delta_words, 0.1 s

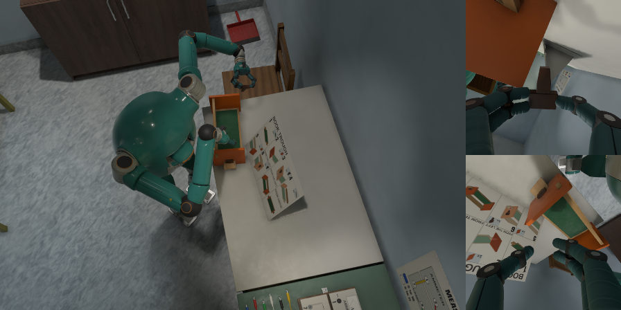R -109 1537 813, 28 89 37, -79 -1 62, 29, tips 0 -24 145, 12 22 146, -12 23 147. L -29 1685 1183, 16 7 -98, 91 36 18, 34, tips 0 25 130, 12 -26 130, -12 -26 131. Base. Camera 1827, -5 90 43, 100 6 0

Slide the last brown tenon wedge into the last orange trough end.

R right 0 close 1t500500500i500500500m500500500 L left 50 away 11 tipnear 4 cw 3 tipright 10 close 15t500486494i500511496m500511496 B500500500
